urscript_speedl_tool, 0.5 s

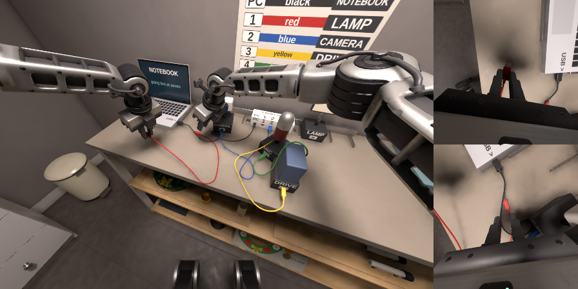R -56 356 447, -33 91 24, 59 0 81, 20. L -251 347 391, -22 96 16, 59 0 81, 15. Base. Head 0 46. Camera 423, 0 72 70, 100 0 0

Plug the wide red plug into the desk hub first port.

speedl(in_tool([-0.147, -0.031, -0.010, -0.36, -0.27, 1.02]), a=5) # right
rq_move(208) # right
speedl(in_tool([0.000, 0.000, 0.000, 0.00, 0.00, 0.00]), a=5) # left
rq_move(255) # left
set_base([0.000, 0.000, 0.000])
set_head([0.00, 0.00])
